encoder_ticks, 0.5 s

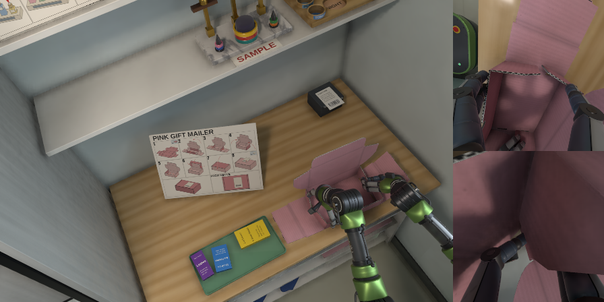R joints -14 9 98 -35 -71 -61, 678 -123 40, 72 28 -64, -17 96 24, 0, tips 0 -6 145, 12 9 146, -12 9 146. L joints -15 21 97 -18 -75 -158, 648 105 76, 10 2 -99, 98 16 10, 126, tips 0 71 146, 12 -71 146, -12 -73 146. Torso joints 537. Base. Camera 181 512 1411, 55 -13 -83, -42 -90 -14
1893,2155,3159,1649,1245,1349,0,0,-6,145,12,9,146,-12,9,146,1873,2292,3147,1843,1189,255,126,0,71,146,12,-71,146,-12,-73,146,537,0,0,2048

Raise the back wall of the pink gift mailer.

1894,2157,3152,1652,1246,1346,0,0,5,141,12,-8,136,-12,-5,140,1876,2309,3125,1848,1176,257,126,0,72,146,12,-71,147,-12,-70,147,537,0,0,2048
